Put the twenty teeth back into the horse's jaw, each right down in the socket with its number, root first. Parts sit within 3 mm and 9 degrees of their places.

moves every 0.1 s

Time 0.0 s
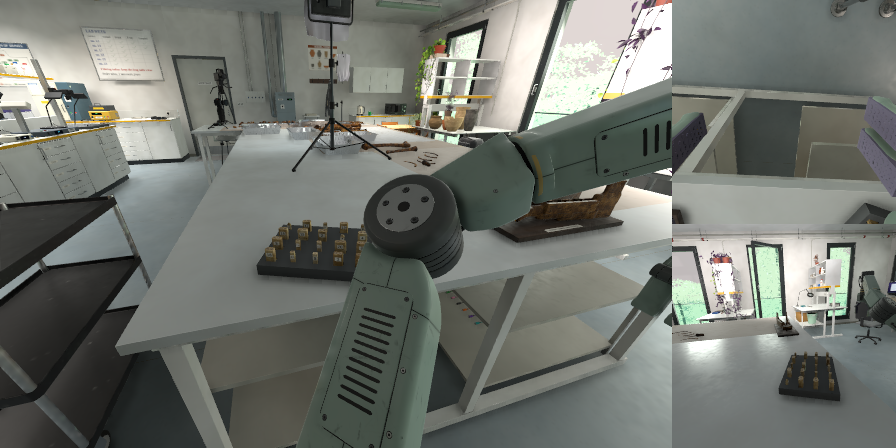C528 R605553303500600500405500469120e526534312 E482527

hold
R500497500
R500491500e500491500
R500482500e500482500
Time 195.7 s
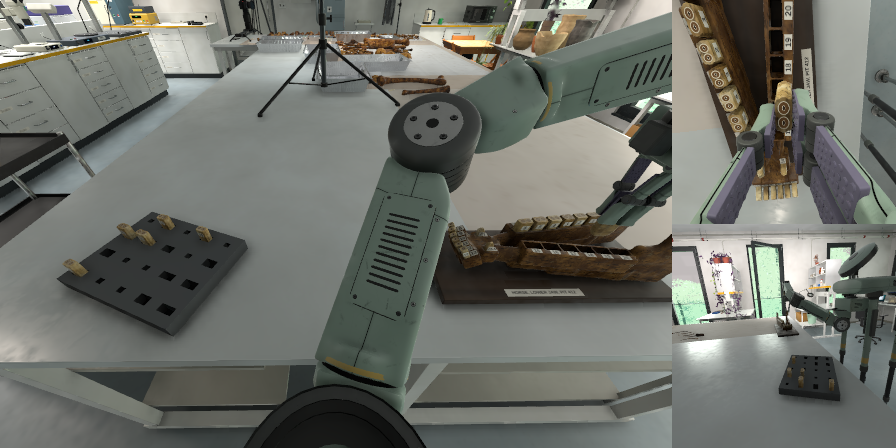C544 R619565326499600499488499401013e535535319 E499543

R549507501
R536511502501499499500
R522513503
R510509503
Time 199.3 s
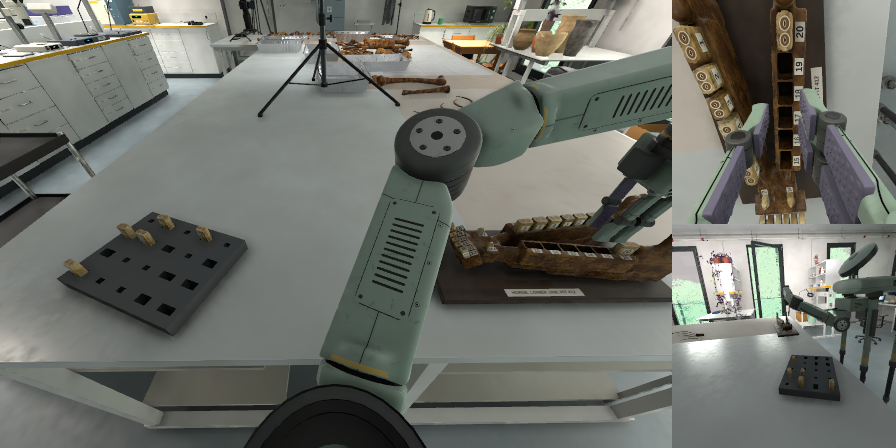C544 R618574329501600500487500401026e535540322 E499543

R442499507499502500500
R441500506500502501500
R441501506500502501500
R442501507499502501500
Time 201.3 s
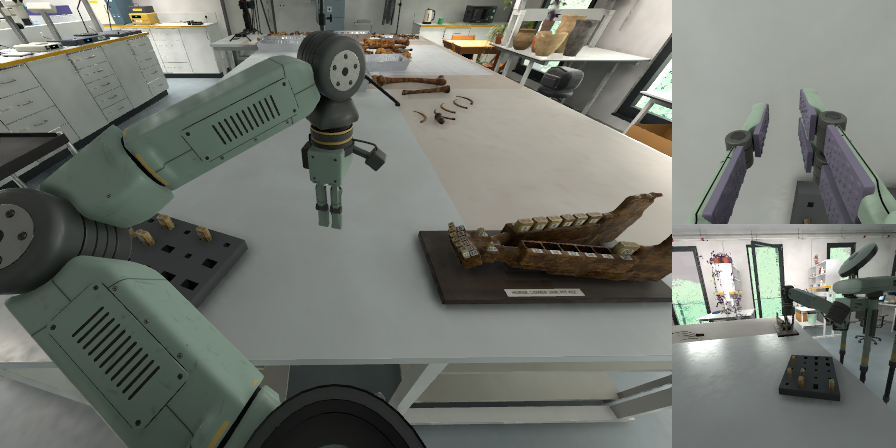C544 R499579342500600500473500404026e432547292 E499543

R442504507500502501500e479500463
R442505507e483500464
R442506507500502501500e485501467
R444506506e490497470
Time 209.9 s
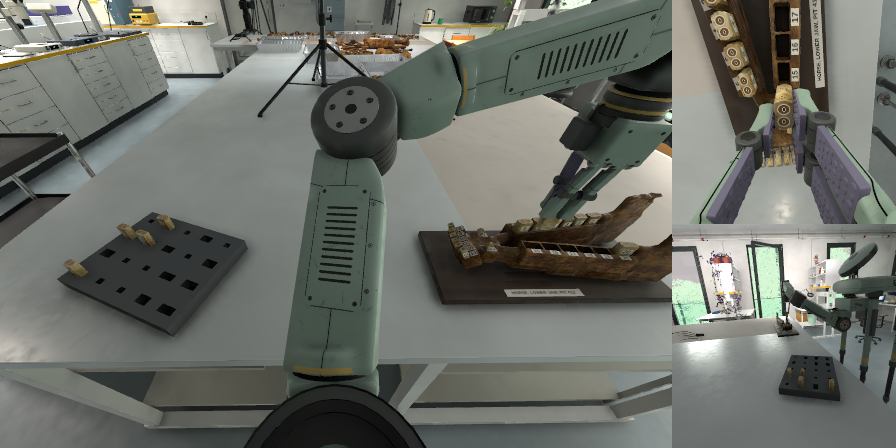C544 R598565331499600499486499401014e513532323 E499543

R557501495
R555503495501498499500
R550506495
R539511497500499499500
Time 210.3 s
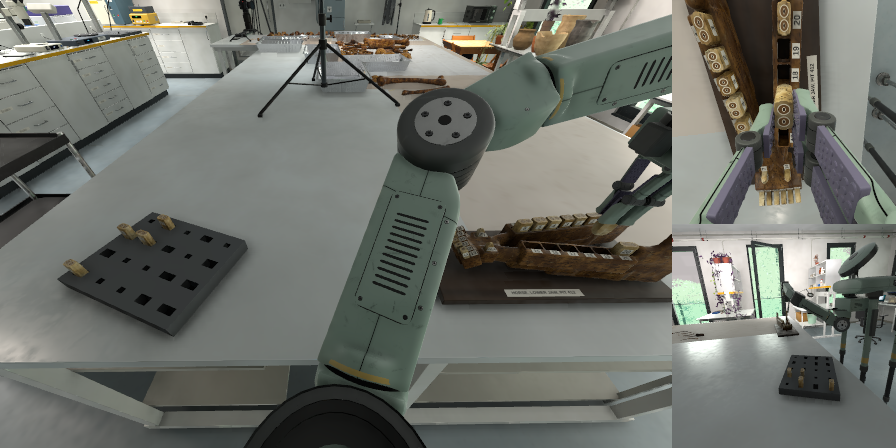C544 R621566328499600499489499401014e536534318 E499543

R524514499
R511510501
hold
hold
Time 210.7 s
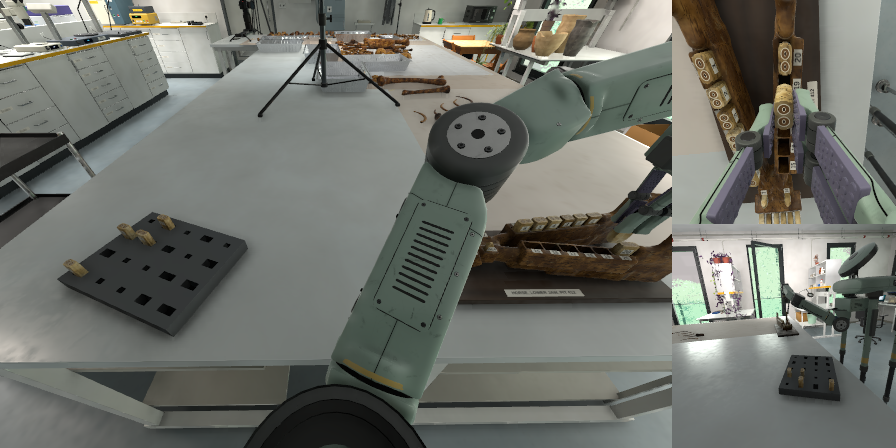C544 R627570327500600499489499401014e542536316 E499543

hold
hold
R500507499501500500500
R500513499
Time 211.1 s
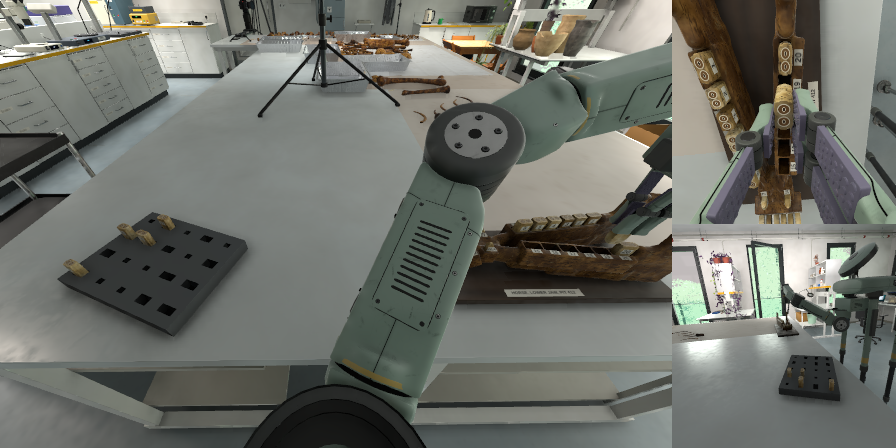C544 R627572327500600500489500401014e542537317 E499543

R500516499
R500513500
R500511500
R500511500
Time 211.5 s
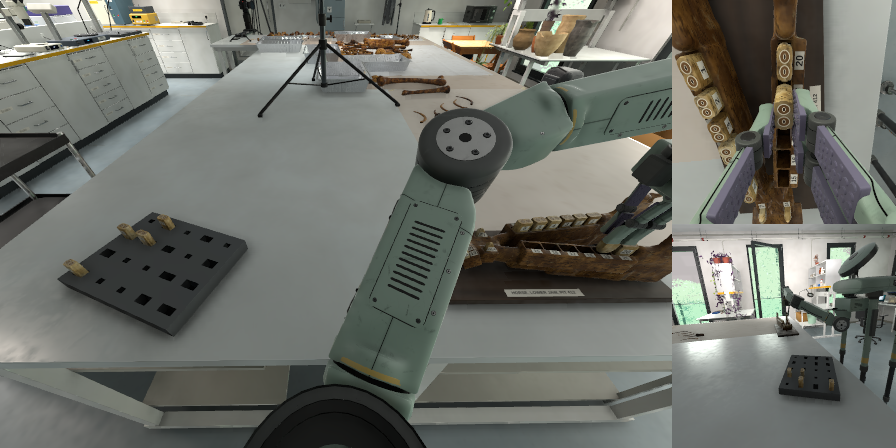C544 R627577327500600500489500401014e540539319 E499543

R500514500
R500516500
R500515500
R500512500
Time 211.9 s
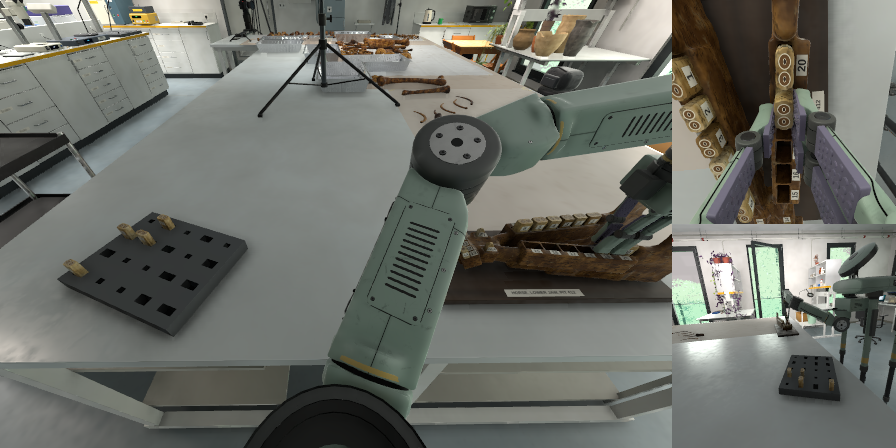C544 R627583327500600500489500401014e539541320 E499543

R500508500
R500505500
hold
hold
R500502500500500501512
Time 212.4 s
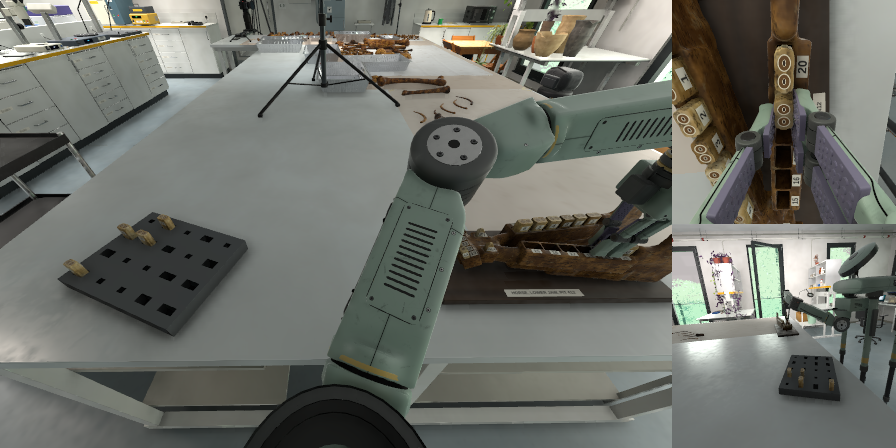C544 R627584327500600500489501401014e539542321 E499543

hold
hold
hold
hold
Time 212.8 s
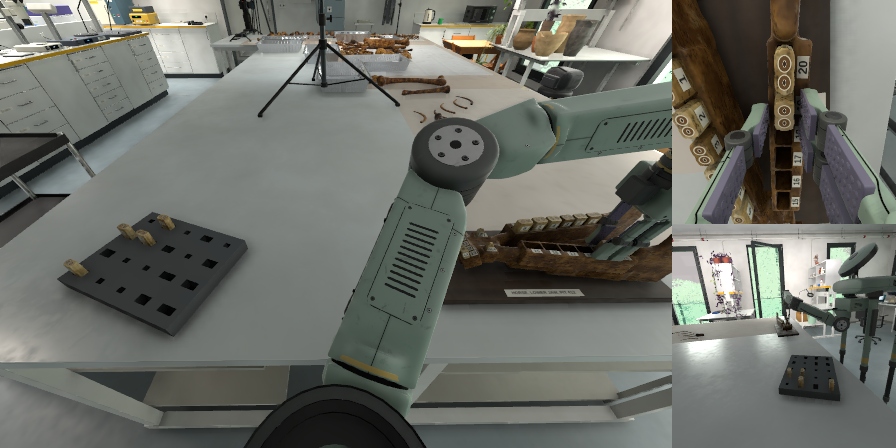C544 R627585327499600501489500401026e539542321 E499543

hold
R500493500
R499482500
R493476500
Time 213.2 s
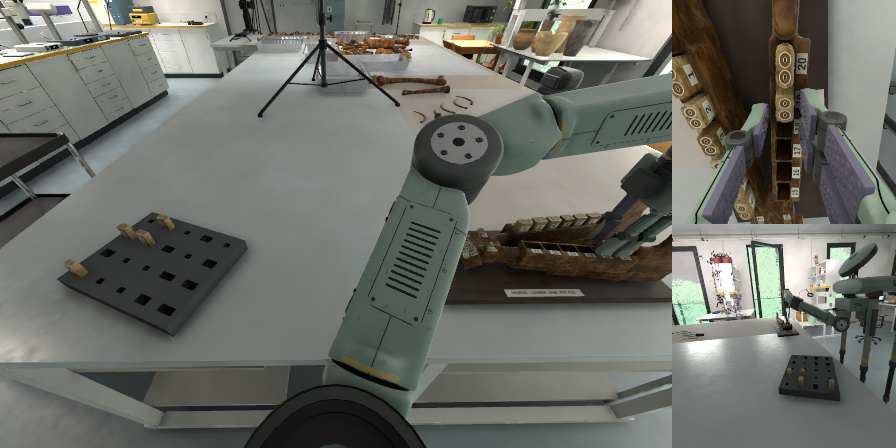C544 R627580327499600500489500401026e539541320 E499543

R483478499
R468485500500501500500
R453491500
R442495500499502500500e443501517
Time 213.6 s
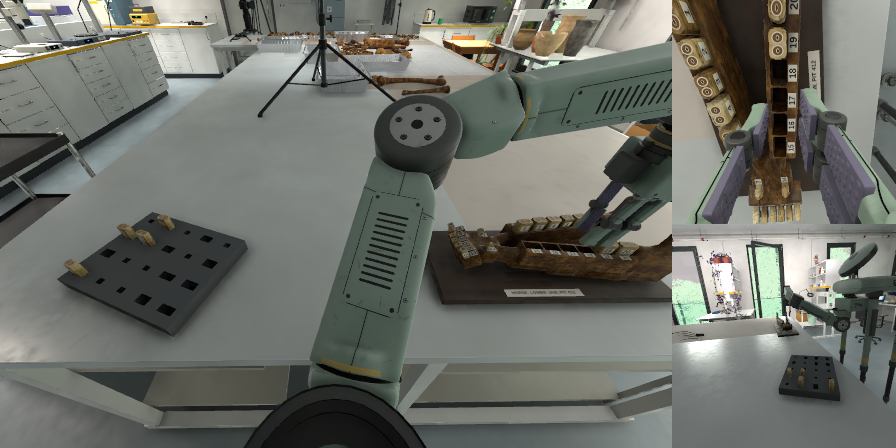C544 R612575327500600501488501401026e528536322 E499543

R437498500499502500500e441509518
R435500501e439509513
R435500501500502501500e438505506
R435500499
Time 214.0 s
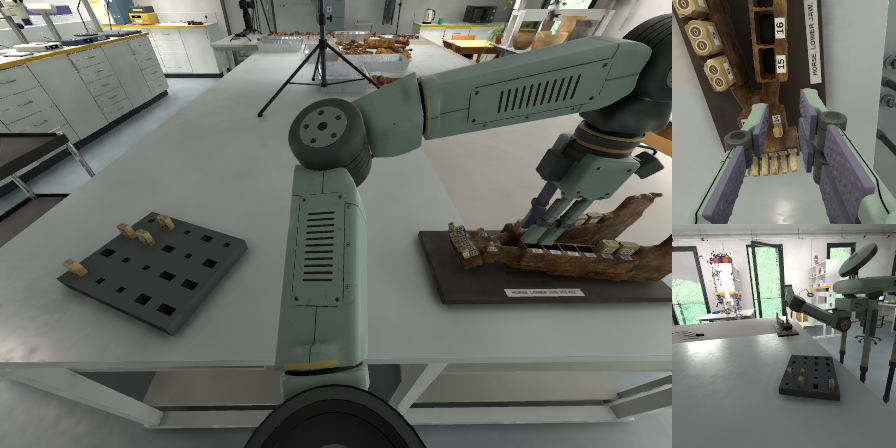C544 R586574327500600501485501401026e503539327 E499543

R435501499499502501500
R435501500499502501500
R435501501499502501500e439505486
R435501500499502501500
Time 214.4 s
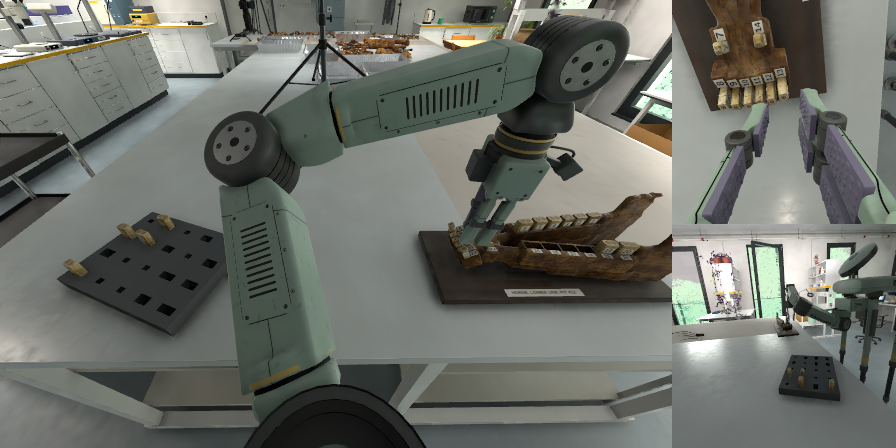C544 R560575327500600501483501401026e477541324 E499543

R435502499499502501500
R436502500499502501500e444512475
R434502500499502501500e442505464
R435502500e444502457
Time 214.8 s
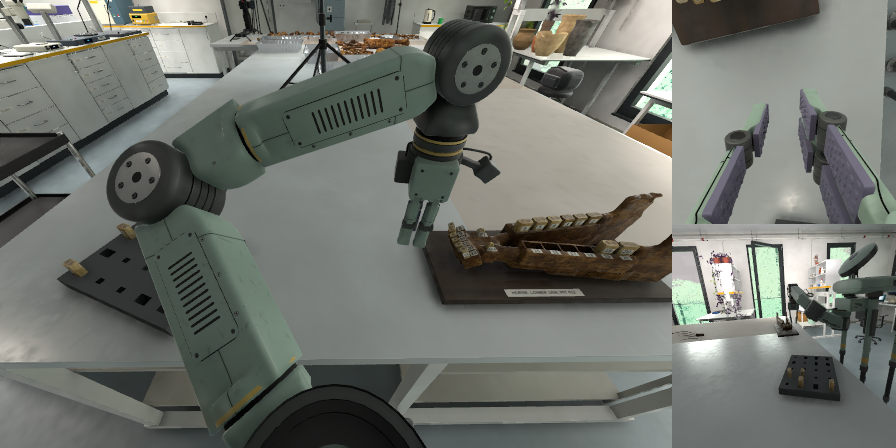C544 R533575327500600501480501402026e453545313 E499543

R435502500500502501500e448499450
R436502500e453500447
R435502500499502501500e457499442
R435503500499502500500e464498439
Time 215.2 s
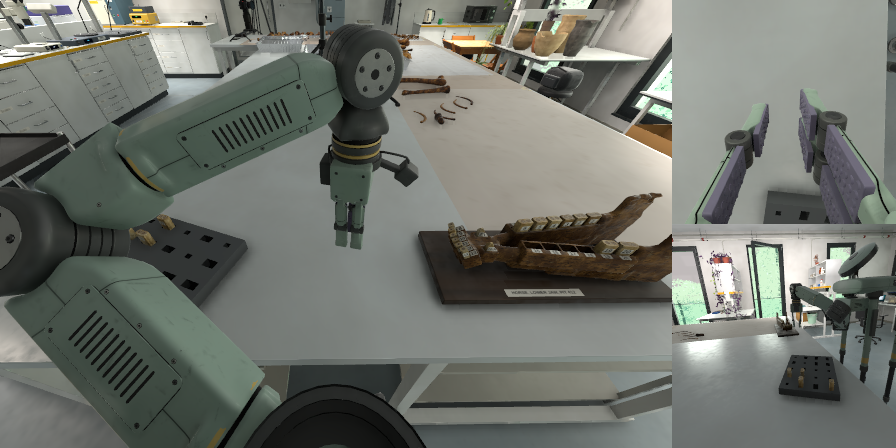C544 R510576327500600500478500402026e433546292 E499543

R436503500499502500500e470499440
R436503500500502501500e476502444
R435504500e482500444
R435504500500502501500e487500447
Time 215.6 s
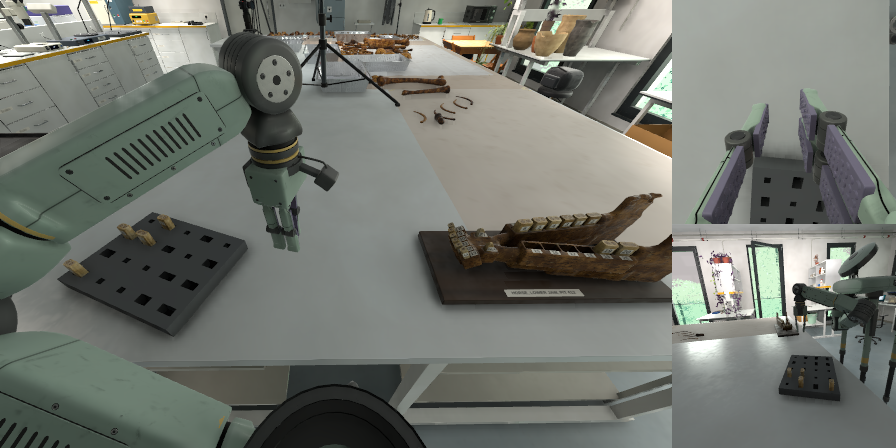C544 R480578327500600500475500403026e422547267 E499543

R437504500e492499452
R437504500500502501500e495501459
R436504500e498498463
R435504500500502501500e498503471
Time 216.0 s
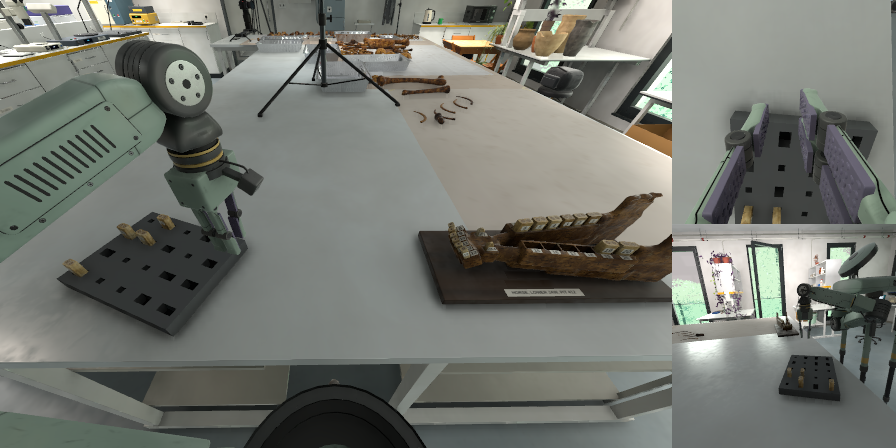C544 R454579326500600500473500404026e419547250 E499543

R436505501500502501500e499502476
R436506501e501499480
R435505501500502501500e500501486
R434504500e498507493
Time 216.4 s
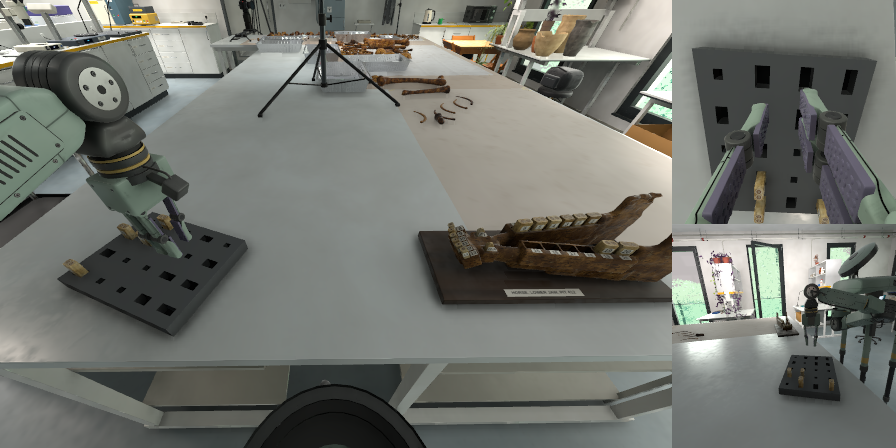C544 R428581326500600500470500405026e419548241 E499543

R435505501500502501500e497508498
R436505501e501497500
R437505501500502501500e502494504
R437505501e500500510
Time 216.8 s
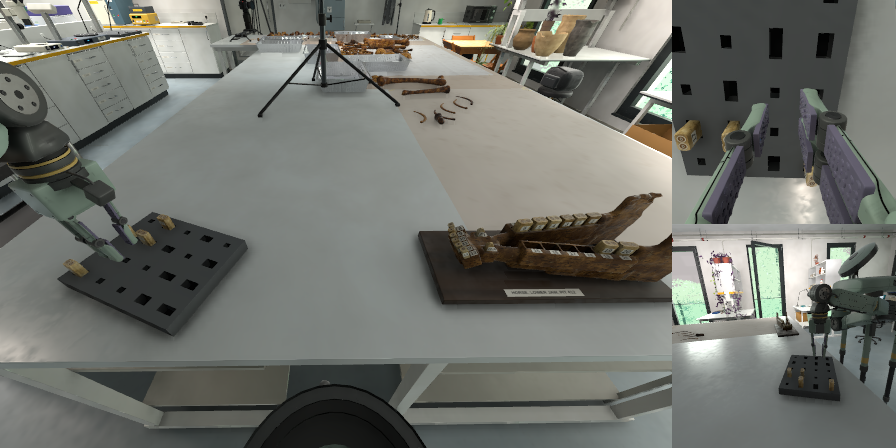C544 R402583326501600499467500405026e419548241 E499543

R436505502500502501500e498505516
R438507501
R443509501500502501500
R453513502
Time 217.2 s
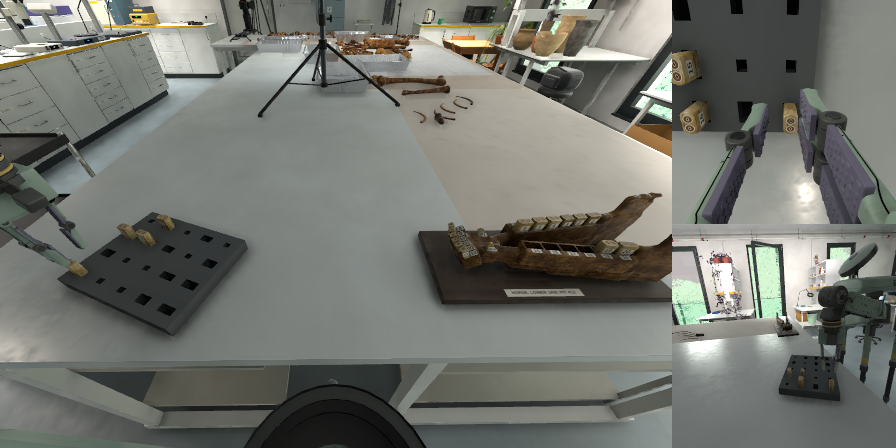C544 R377586326501600499465500406026e418551249 E499543

R468516503
R482514502
R493508502
hold
